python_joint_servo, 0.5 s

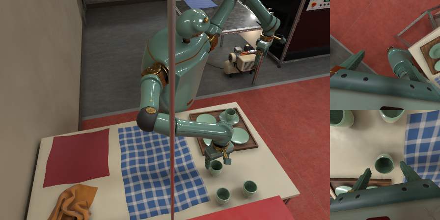R joints 119 56 -115 102 -110 90 -136, 519 -311 877, 1 1 -100, -46 -89 -1, 82. L joints 13 135 0 122 153 -80 46, 390 372 1031, 1 0 -100, 0 -100 0, 110. Torso joints 232. Base. Camera 734 -900 1774, -47 55 -69, 77 64 -2
right.servo_j([2.069, 0.972, -2.015, 1.774, -1.919, 1.571, -2.372])
right.gripper.move(0.082)
left.servo_j([0.221, 2.355, -0.001, 2.127, 2.669, -1.396, 0.810])
left.gripper.move(0.110)
torso.move(0.232)
base.move(0.000, 0.000, 0.000)

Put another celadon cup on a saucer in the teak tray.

right.servo_j([2.034, 0.960, -2.020, 1.768, -1.935, 1.538, -2.355])
